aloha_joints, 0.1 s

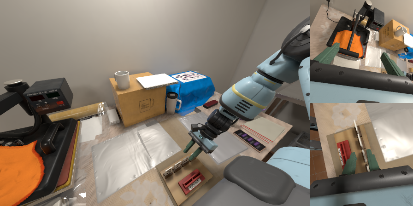R joints -11 140 -16 126 -155 -26 35, 349 -310 106, 4 57 -82, 100 -7 0, 28. L joints 45 105 41 112 114 -88 -139, 368 399 580, 75 -17 -64, -2 -97 23, 110. Torso joints 409. Base. Head -29 34. Camera 190 -42 574, 73 -40 -56, -48 -88 0
[0.785, 1.830, 0.708, 1.957, 1.984, -1.539, -2.430, 1.00, -0.187, 2.451, -0.283, 2.195, -2.709, -0.456, 0.604, 0.26, 0.409, 0.000, 0.000, 0.000, -0.498, 0.591]

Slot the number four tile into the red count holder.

[0.785, 1.830, 0.709, 1.958, 1.985, -1.538, -2.429, 1.00, -0.211, 2.484, -0.251, 2.189, -2.722, -0.445, 0.593, 0.26, 0.409, 0.000, 0.000, 0.000, -0.498, 0.591]
